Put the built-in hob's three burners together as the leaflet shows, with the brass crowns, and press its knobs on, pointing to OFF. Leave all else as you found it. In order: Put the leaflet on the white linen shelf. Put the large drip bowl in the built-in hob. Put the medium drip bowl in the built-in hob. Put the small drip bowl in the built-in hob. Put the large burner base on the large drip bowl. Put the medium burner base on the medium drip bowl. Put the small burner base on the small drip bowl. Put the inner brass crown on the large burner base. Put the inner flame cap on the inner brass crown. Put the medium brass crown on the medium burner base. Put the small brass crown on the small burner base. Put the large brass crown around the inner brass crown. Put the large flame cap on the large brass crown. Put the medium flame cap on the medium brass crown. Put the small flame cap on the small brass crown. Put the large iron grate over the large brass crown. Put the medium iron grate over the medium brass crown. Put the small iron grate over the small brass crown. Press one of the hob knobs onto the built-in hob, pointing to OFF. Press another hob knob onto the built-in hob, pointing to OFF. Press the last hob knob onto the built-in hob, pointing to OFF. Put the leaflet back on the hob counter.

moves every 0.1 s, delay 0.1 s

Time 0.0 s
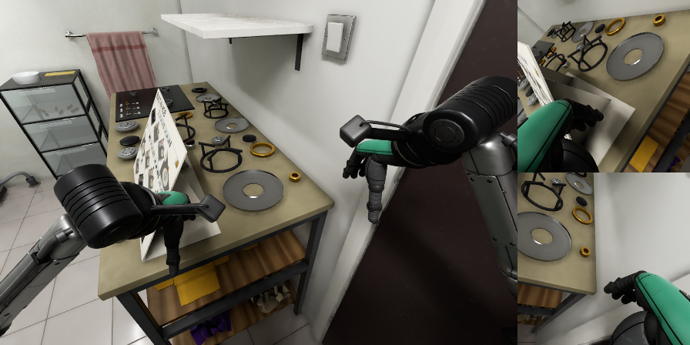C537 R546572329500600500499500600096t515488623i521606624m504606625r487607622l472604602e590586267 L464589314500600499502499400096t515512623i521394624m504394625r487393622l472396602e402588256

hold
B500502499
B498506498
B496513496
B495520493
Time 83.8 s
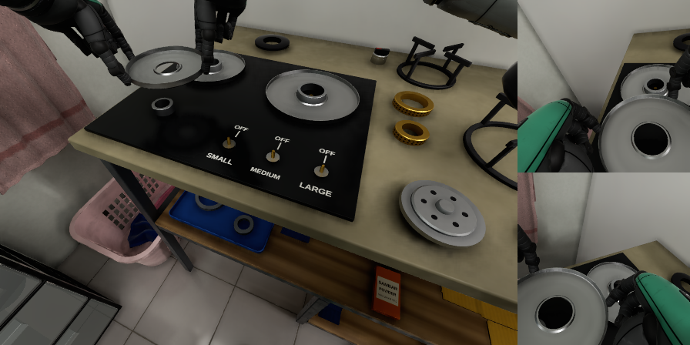C550 R473548358468595491476501597042t509508624i512587624m506544573r490540565l479539558e563518289 L444548347532594507527498404043t509492624i512411625m506456573r490460565l479461559e382525256

B496494516
hold
hold
hold
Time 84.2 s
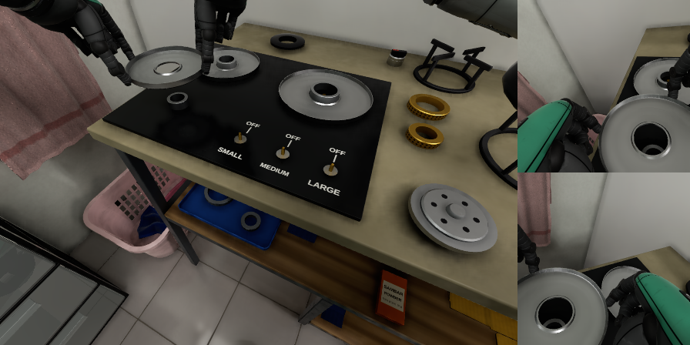C550 R473548358469595491476501597042t509508624i512587624m506544573r490540565l479539558e563517289 L444548347532594507527498404043t509492624i512411625m506456573r490460565l479461559e383525255

hold
R495499495 L506498499
R496508494 L506506498
R496518494500499502500 L507516497500501500500
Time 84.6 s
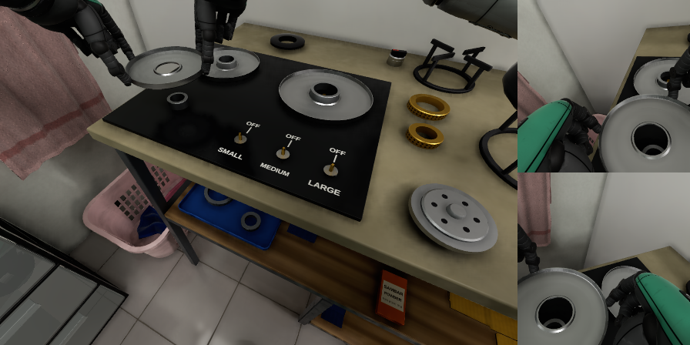C550 R473549357468594492476501597042t509509624i512587624m506544573r490540565l479539558e564518289 L444549347532594507527498404043t509492624i512411625m506456573r490460565l479461559e382526255

R497526493 L508524496500501501500
R497528493499499502500 L508528496
R496524494 L507524497
R495518496 L506518499500501500500
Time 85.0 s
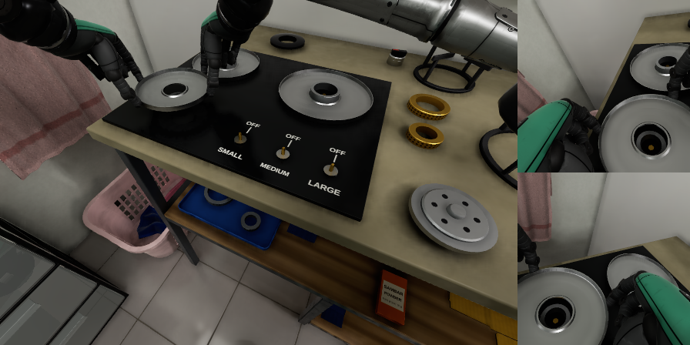C550 R474561356467594491476501597042t509508624i512587624m506544573r490540565l479539558e567524289 L445560346531595507527498404043t509492624i512411625m506456573r490460565l479461559e381529254

R495514497 L506513500
R495511497 L506511500
R494506496 L505506499
R494501496
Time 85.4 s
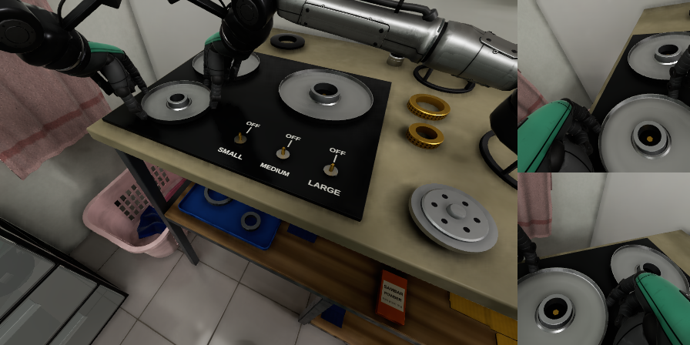C550 R474566356467594490476501597042t509508624i513587624m506544573r490540565l479539558e568527289 L445566346530595506527498404043t509492624i512411625m506456573r490460565l479461559e381531254

hold
hold
R503498499t506502501e504497499 L498498498r500500499
R510496501t506501501e509496498 L492497496t506500501i503503501
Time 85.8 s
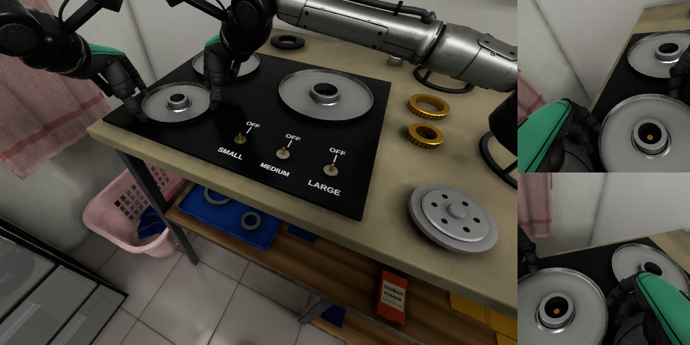C550 R474566356467594490475501597041t511509624i513587625m506544573r490540565l479539558e568526289 L444566345530595506527498404042t510492624i513411625m506456573r490460565l479461559e381531253

R511486501t504499501i501499501m500500501r500500501l500500501 L490488496t505503500i502500500m500500501r500500501
R509473501t501501500i500496501m500500502 L492477497t502505500i501497500l500500501
R509460497t500507500i500494501 L498464497e501488501
R513456492t500509500i500490500 L507457496500501499500t500497500i500502500m500500501e504486506
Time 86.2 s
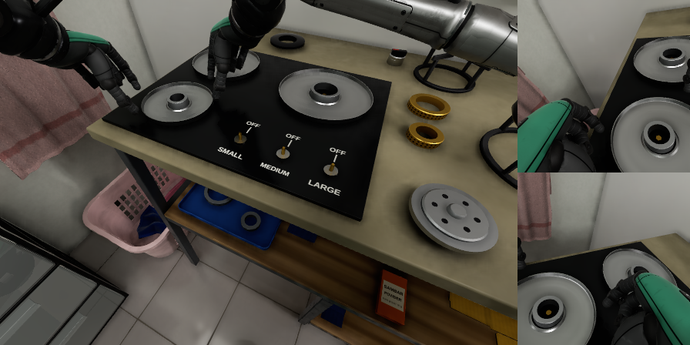C550 R479556356466594490475501597037t514511625i515582626m506543574r490540566l479539559e571522288 L441557344531595507526498403046t515495624i515411626m506456574r490460566l478461559e380528251

R526466483501501501500t500509500i500496500 L524465490500502499500t500491500i500509500e506488509
R538483475500502501500t500503500i500495500 L538480484500503499500t500488500i500511500e508492512
R546494471500503501500t500502500i500497500 L547491481501503499500t500489500i500511500e509496514
R547499470500503501500t501499499i501496499m500500499 L548497480501503498500t499500500i500501500m500500499e510498515
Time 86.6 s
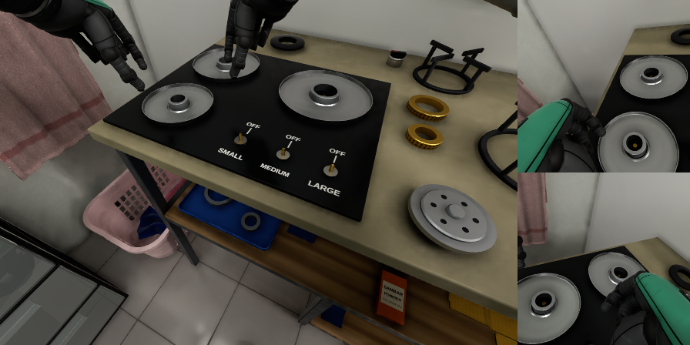C550 R493546347465593492478499597026t515518625i515575626m506543574r490540566l479539559e587519282 L455547338533594506523499403030t515484624i515422626m506457574r490460566l478461559e383524256

R547500470500503501500t500501500i500499500m501500500 L547500480500503498500t499500500i500501500r500500499l501500499e512496516
R546499469499503500500t500501500m501500500 L547499479500503498500t500499500i500503500m500500501r500500501l501500500e515494518
R547500468499502500500m500500501 L548499479501503498500t501496500m500500501e518495520
R547502469499502501500m499500500 L548501479500503499500t501499500i500502500m500500501r500500501e520497522
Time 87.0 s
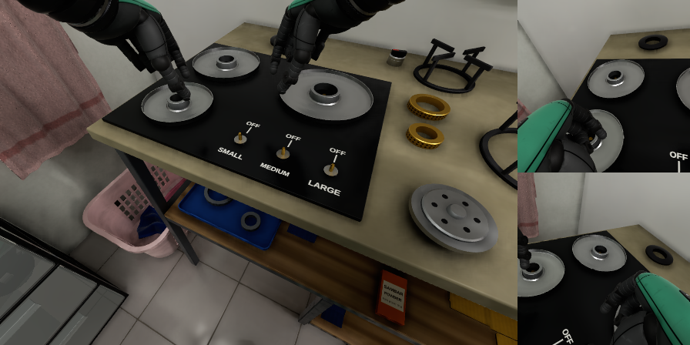C550 R512546334463593494482499598025t515519625i515575626m507543574r490540566l479539559e606521268 L476547329535593506519499402027t515483624i515425626m506457575r490460566l479461559e389522264

R546501471500503501500 L548500480500504498500t500498500i500502500m500500499r500500499l500500499e523495522
R543501471 L547500480500504498500i500501500m500500499r500499500l499500500e526494522
R534501476499502500500 L546500480501503498500l500500501e527494521
R525501483 L543499481501503498500l500500501e527494519
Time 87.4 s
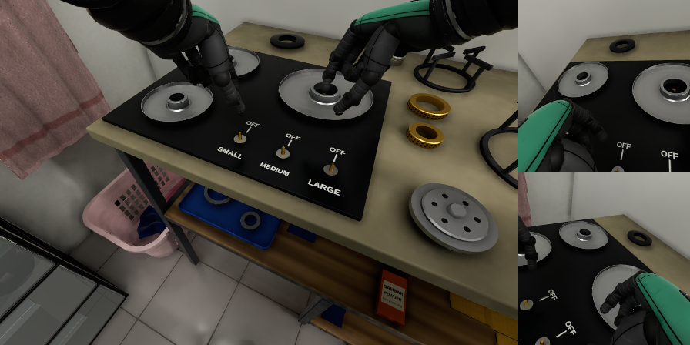C550 R530546322461592496486498599025t515519625i515574626m506543574r490540566l479539559e619524250 L496547321538593504514499401025t515481625i515426626m506457574r490459566l478461559e399520273

R513501491 L534500486m500500501
R504500497 L524500490500501499500r500501500
L513500495500501499500
R500499500500500500500
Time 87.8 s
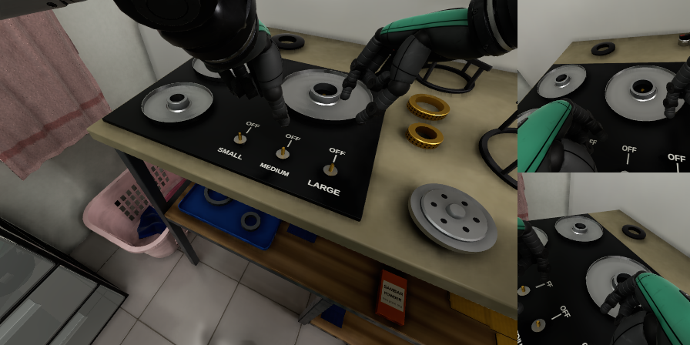C550 R533546320461592496486499599025t515519625i515574626m506543574r490540566l479539559e621525246 L507547316539592504511500401025t515481625i515426626m506457574r490460566l479461560e407519278

hold
R500500500
hold
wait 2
R499500500
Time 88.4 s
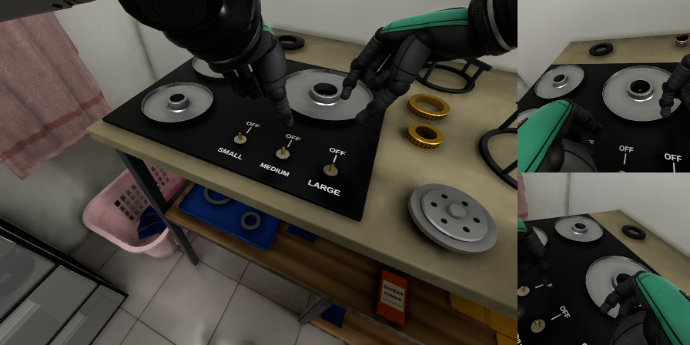C550 R534546320461592496487499599025t515519625i515574626m506543574r490540566l479539559e621525247 L507547316539592504511499401025t515481625i515426626m506457574r490460566l479461560e407519278

hold
R500500500
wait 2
B500501497
R500500500 B498503486
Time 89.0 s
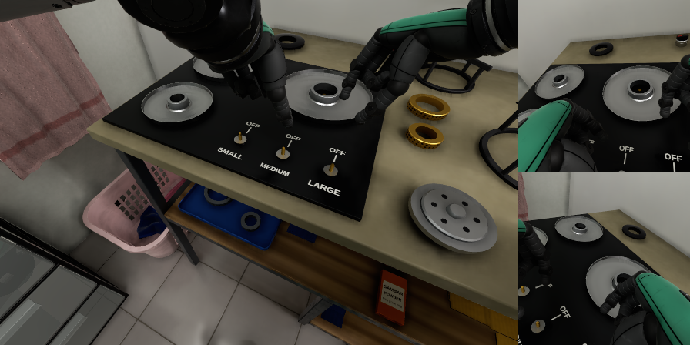C550 R533547320461592496486499599025t515519625i515574626m506543574r490540566l479539559e621525246 L507547316539592504511499401025t515481625i515426626m506457574r490460566l479461560e407519278

B495506471
B492509456
B491511445
B489513436
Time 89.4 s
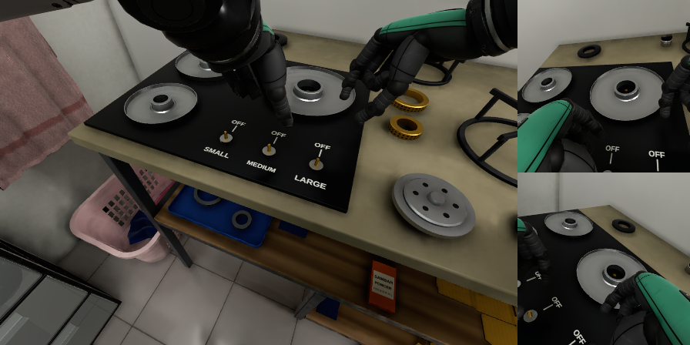C550 R533547320461592496486499599025t515519625i515574626m506543574r490540566l479539559e622525243 L507547316539592504511499401025t515481625i515426626m506457574r490460566l479461560e409519279

B489514430
B488515428
B489514430
B489513435
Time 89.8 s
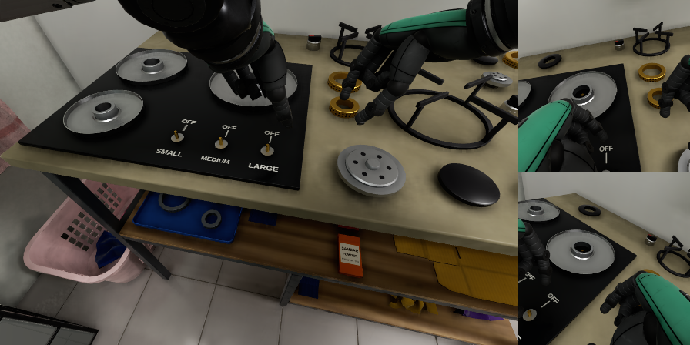C550 R533547320461592496487499599025t515519625i515574626m506543574r490540566l479539559e622525243 L507547316539592504511499401025t515481624i515426626m506457574r490460566l479461560e409519280

B491512443
B493509454
B495506468
B497503483
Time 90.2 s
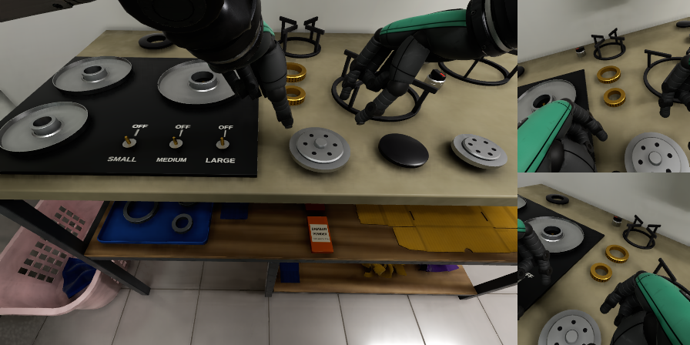C550 R533547320461592496487499599025t515519625i515574626m506543574r490540566l479539559e621525246 L507547316539592504511500401025t515481624i515426626m506457574r490460566l479461560e408519279

hold
hold
R500501501 L499502500 B500500500
R501509502 L498509501
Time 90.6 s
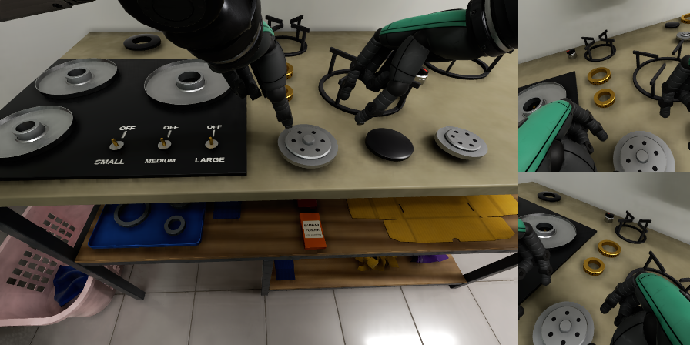C550 R533547320461592496487499599025t515519625i515574626m506543574r490540566l479539559e621525247 L507547316539592504511499401025t515481624i515426626m506457574r490460566l479461560e407519278

R502518503 L497519501500499501500
R503527505499501500500 L496530502
R503534505 L496536503500499501500
R502533504 L497534502e496513499
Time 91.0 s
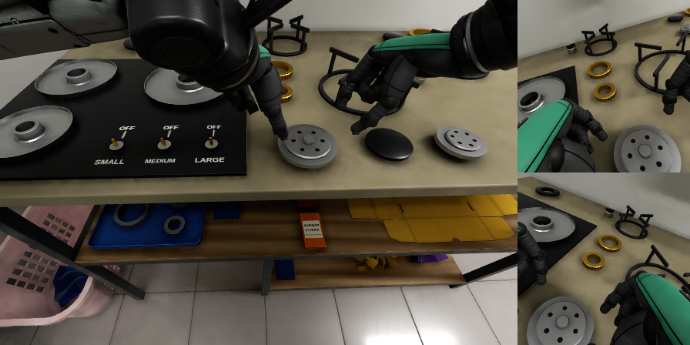C550 R534556322461592495487500599025t515519625i515574626m506543574r490540566l479539559e622528246 L506557317538592504512499401025t515481624i515426626m506457574r490460566l479461560e406525278

R500526501 L499527501
R496516499 L504516500
R491507499 L508507500
R488502498 L511502501
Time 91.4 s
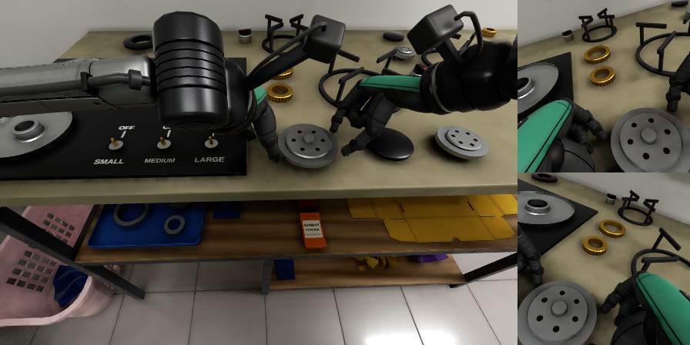C550 R534566322461592495487500599025t515519625i515574626m506543574r490540566l479539559e621530246 L507566317538592504512500401025t515481624i515426626m506457574r490460566l479461560e407528279

R488501498 L512501502
R491500498t503501500i501498499 L509500501
R493500497 Lt506497500
Rt505503500i501496499 L503499499t504497500m500500499r500500499l500500499
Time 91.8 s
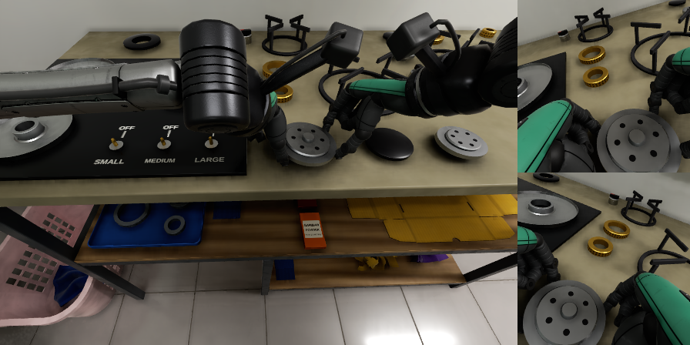C550 R530566322462592495488500599028t511517624i514577626m506543574r490540566l479539559e620530248 L510567318538592504513499401028t511483624i514423626m506457575r490460566l479461560e409528280

Rt504503500
Ri501497500m500500499r500500499l500500499 L502498499m500500498r500499498
R498496499 L502496500l501500499
R498493499m500500499 L502494500
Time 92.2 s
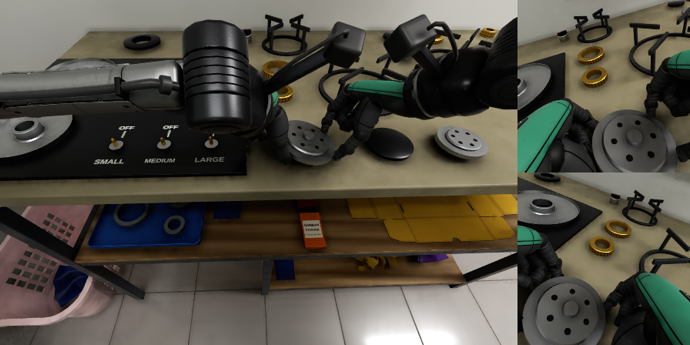C550 R530566322462592495487500599028t511517624i514577625m506543574r490540565l479539559e620530248 L510567318538592504513500401028t512483624i515423626m506457573r490460565l478461559e409528280

R498490499 L502492499
R497488499 L502489499
R497480499 L502480499e501488500
R497471499 L501471500
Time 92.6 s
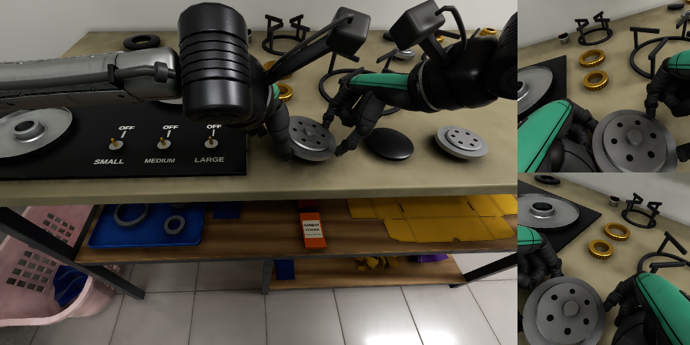C550 R530563322462592495488500599028t511517624i514578625m506543573r490540565l479539558e620528249 L510563318538592504513499401028t512483624i514423626m506457572r490459564l479461558e410526280

R494462501e495487509 L498462502
R489459506e490485517 L493459507
R478467516500501500500 L482468517500501500500
R469480524 L472481526
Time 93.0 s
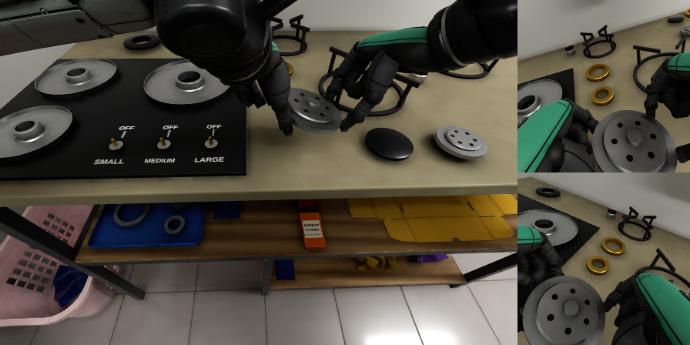C550 R527548325461592495488500599028t511517624i514578625m506543573r490540565l479539558e616523256 L507548320538592505512500401028t512483624i515423626m506457572r490459564l479461558e407520278

R463490529500501501500 L466492531500502500500
R462495530500502501500 L465496532500502500500
R462497530 L465498532500502500500e482504488
R462498530501502500500e464492530 L465498532500502500500e485503489
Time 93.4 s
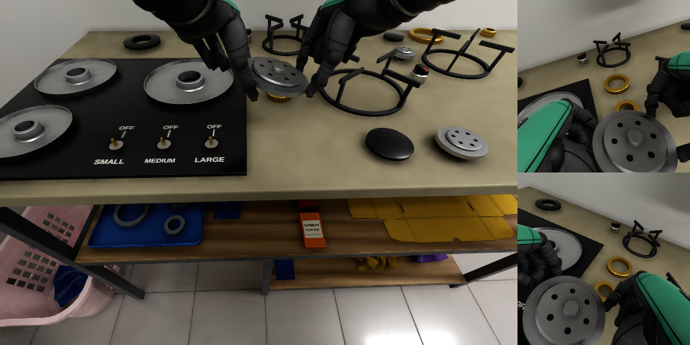C550 R513545337461592495490501600028t511517624i514578625m506543573r490540565l479539558e603521271 L493545333538592503510499401028t512483624i515423626m506457572r490459564l479461558e400522273

R462498530501502501500e463492527 L464498532500502500500e488504491
R461497530501502501500e461493525 L464498532501502500500e491504493
R462498530 L465500532501502500500e493505495
R462496530501502501500 L465499532e496504497
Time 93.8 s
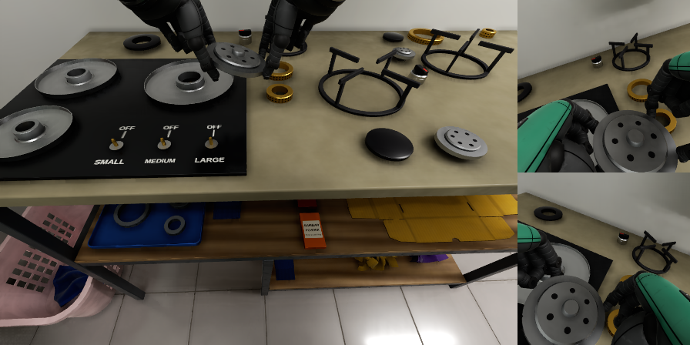C550 R498545350461592496493501600028t512517624i514578625m506543573r490540565l479539558e587518282 L478545347538592501507499400028t512483624i515423626m506457572r490459564l479461558e395524270

R462497530501503501500 L465498531500501500500e499503499
R462497530 L465497531501502500500e501502501
R462498529501502500500 L465498531501502500500e503501503
R463499528500502500500 L467500530501502500500
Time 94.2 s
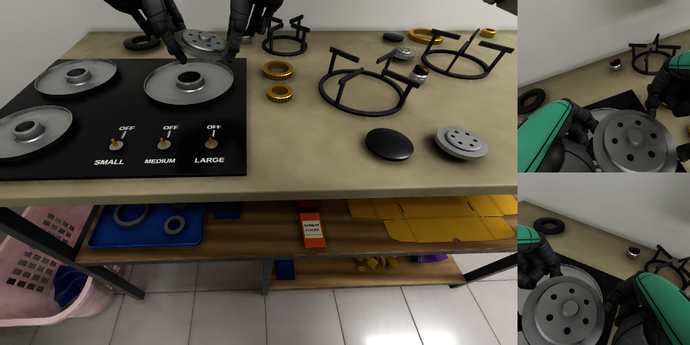C550 R483545364461592498495501600028t512517624i515577625m506543573r490540565l479539558e566517289 L463545361538592500504499400028t513483624i515423626m506457572r490459564l479461558e396525271

R469497524501502501500m500500499r500500499 L473498525
R477497517 L480498518
R487497509501501501500 L491498509
hold
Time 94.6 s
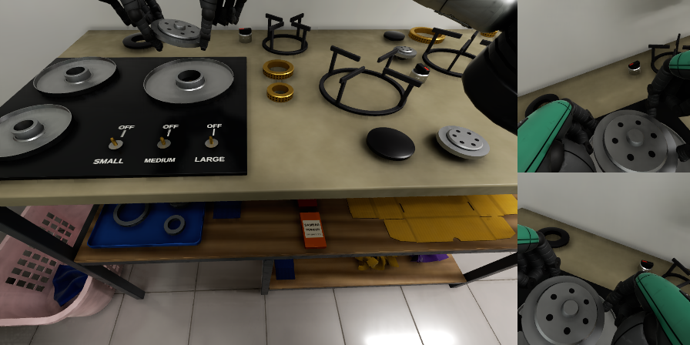C550 R472545373461592499497500600028t512517624i515577625m506543572r490540564l479539558e551517289 L452545370539592500503499400028t513483624i515423626m506457572r490459564l479461558e398525272

L502498500
hold
R498499499 L502500499
R500506498500500499500 L503508499500501498500
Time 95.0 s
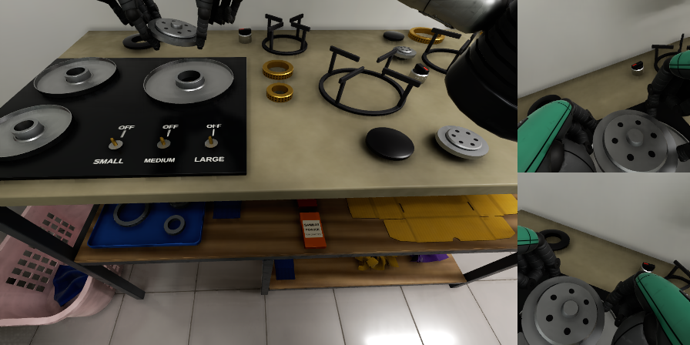C550 R472545373461592499498500600028t512517624i515577625m506543572r490540564l479539558e551517290 L451545371538592500503499400028t513483624i515423626m506457572r490459564l479461558e398525272

R501516498500500497500 L505519499500501496500
R502526499500500495500 L506531499500500495500
R503531499501500494500 L506536499501500494500
R501528499501500496500e501507501 L505532499e495513495
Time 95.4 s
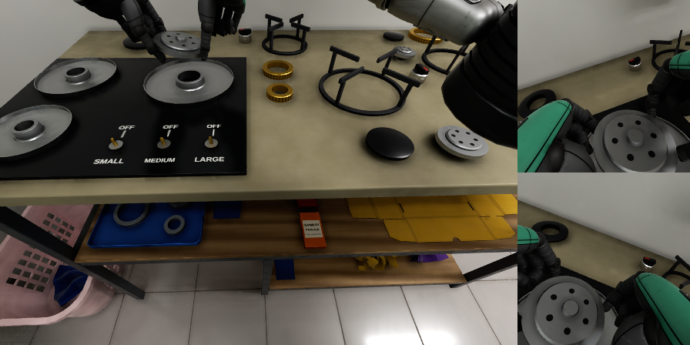C550 R473554373467594499498500600028t512517624i515577625m506543572r490540564l479539558e552521290 L453555371544590500502499400028t513483624i515423626m506457572r490459564l479461558e396532271

R500522499 L504524499501500498500
R499516498500500500500 L503517499
R499513498 L502515499
R499508499 L502507500t502497500
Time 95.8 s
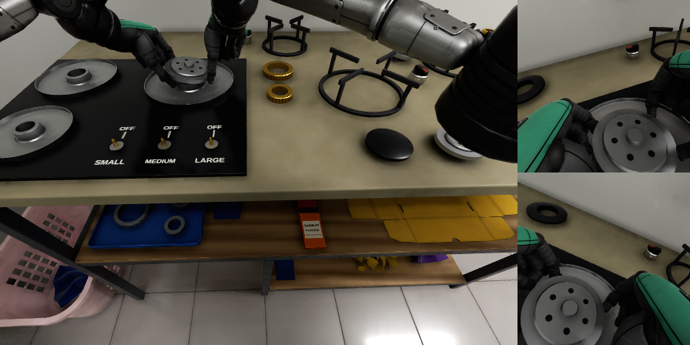C550 R474563373469595500498499600027t512518624i515577625m506543572r490540564l479539558e552524291 L454565371546589501503500400028t513483624i515424626m506457572r490459564l479461558e395535270

hold
L502506500
hold
Rt501501500i500498500 L501506500t500498500
R506499501i500499500 L495506500t499500500i500501500
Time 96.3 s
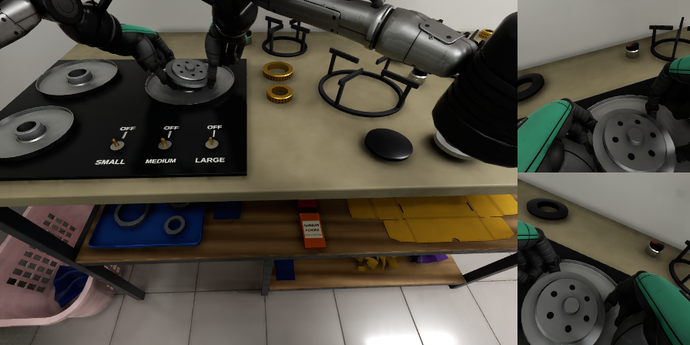C550 R474565373469595500498499600027t513518624i515577625m506543572r490540564l479539558e553525291 L453566371547588501502500400027t515482624i515425626m506457572r490459564l479461558e395536270

R512498501t500499500i500501500 L489504500t499501500i500499500
R514491501t500497500i500502500 L487497500t498502500
R510482500m500500501r500500501l500500501 L489486500i500498500
R505470500t501498500m500500502 L493471500500500500500i500498500
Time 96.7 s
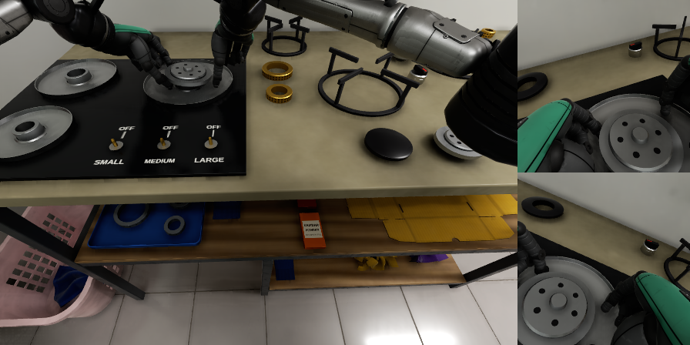C550 R478562373469595500498500600028t513517624i515578625m506543572r490540564l479539558e557523290 L450565371546589500502499400028t515484624i515424626m506457572r490459564l479461558e393535269

R501463499r500500502 L498461499
R500466499e494482498 L501465498t501499500i500499500m500500501r500500501l500500501e503484503
R500476499 L500474499
R500487500 L499486500
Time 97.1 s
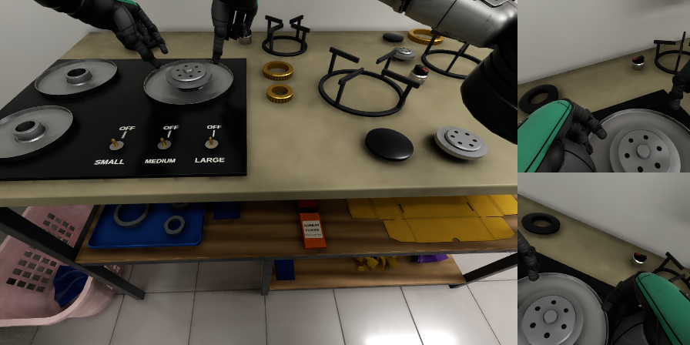C550 R479549373469595500498500600030t514516624i515578625m506543574r490540566l478539559e555517290 L449551371546589501502499400029t514484624i515422626m506457573r490459565l479461559e394529270

R500495500 Lm500500501r500500501
hold
hold
hold
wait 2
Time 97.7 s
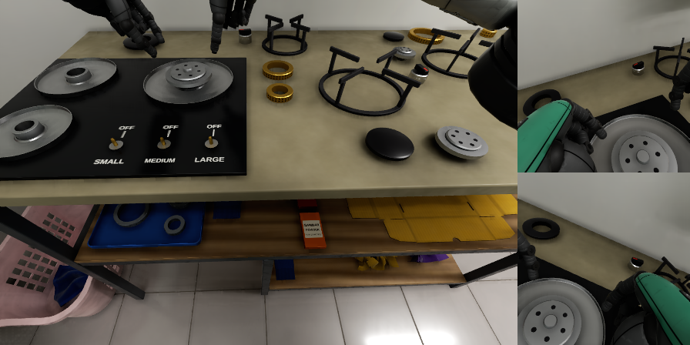C550 R479546373469595500498500600030t514516624i515578625m506543574r490540566l478539559e555516290 L448549371546589500502499400029t515484624i515422626m506457574r490459566l479461559e395529270

R501500499
hold
hold
hold
R511499499500501499500 L509500492500503500500t500506500i500495500
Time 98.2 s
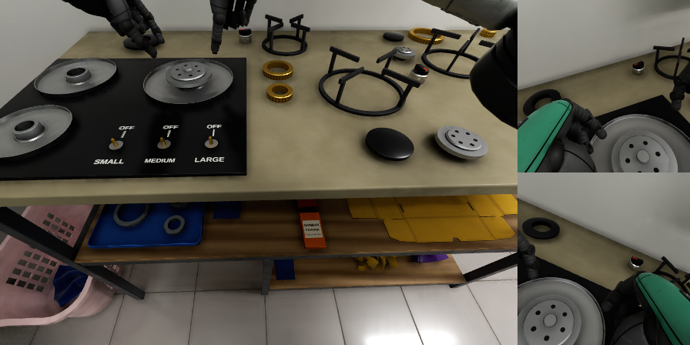C550 R479547373469595500498500600030t514516624i515578625m506543574r490540566l478539559e555516290 L448549371546589500502499400029t515484624i515422626m506457574r490459566l479461559e395529270

R523499498500503498500 L518499484500506501500t500511500i500489500
R537499496500505497500 L528498475500509502500t500516500i500485500
R546499495500506496500 L535498468500511502500t500517500i500483499
R551499495500506496500e538496492 L539499465500513501500
